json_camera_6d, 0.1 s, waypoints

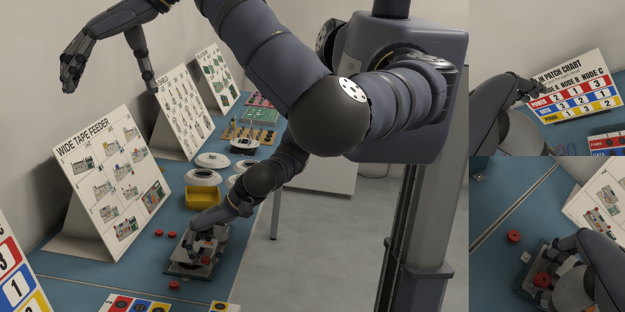R -65 229 1236, -7 94 34, -99 -11 8, 25, tips 15 27 124, 24 67 125, 6 67 125, -10 40 66, -22 39 60. L -182 -107 815, -7 94 35, 99 3 12, 96, tips 15 12 123, 21 -106 124, 4 -106 125, -13 -107 122, -28 -104 102. Base. Camera 699, 7 -93 -35
{"right": {"position": [-0.065, 0.229, 1.236], "rotation": [-0.108, 0.328, -0.938, -0.991, -0.106, 0.077], "gripper": 0.025, "thumb": [0.015, 0.027, 0.124], "index": [0.024, 0.067, 0.125], "middle": [0.006, 0.067, 0.125], "ring": [-0.010, 0.040, 0.066], "little": [-0.022, 0.039, 0.060]}, "left": {"position": [-0.182, -0.107, 0.815], "rotation": [-0.103, -0.353, 0.930, 0.992, 0.031, 0.121], "gripper": 0.096, "thumb": [0.015, 0.012, 0.123], "index": [0.021, -0.106, 0.124], "middle": [0.004, -0.106, 0.125], "ring": [-0.013, -0.107, 0.122], "little": [-0.028, -0.104, 0.102]}, "base": [0.000, 0.000, 0.000]}

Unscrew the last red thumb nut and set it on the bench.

{"right": {"position": [-0.064, 0.229, 1.235], "rotation": [-0.621, 0.234, -0.748, -0.781, -0.273, 0.562], "gripper": 0.025, "thumb": [0.015, 0.027, 0.124], "index": [0.024, 0.067, 0.125], "middle": [0.006, 0.067, 0.125], "ring": [-0.010, 0.040, 0.065], "little": [-0.021, 0.039, 0.060]}, "left": {"position": [-0.181, -0.107, 0.815], "rotation": [-0.103, -0.353, 0.930, 0.992, 0.031, 0.122], "gripper": 0.096, "thumb": [0.015, 0.012, 0.123], "index": [0.021, -0.106, 0.124], "middle": [0.004, -0.106, 0.125], "ring": [-0.013, -0.107, 0.122], "little": [-0.028, -0.104, 0.102]}, "base": [0.000, 0.000, -0.001]}
